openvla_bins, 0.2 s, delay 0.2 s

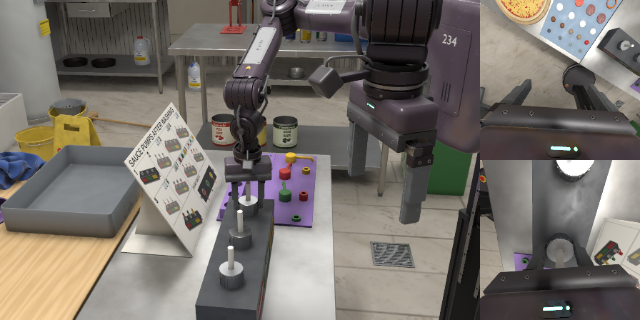R 20 107 1291, 2 90 44, -100 5 -6, 50. L 169 33 623, 2 90 44, -29 -41 86, 110. Base. Camera 1601, -2 -90 -44

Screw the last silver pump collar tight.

128 128 128 130 201 164 97 128 128 128 128 128 128 255 128 128 128
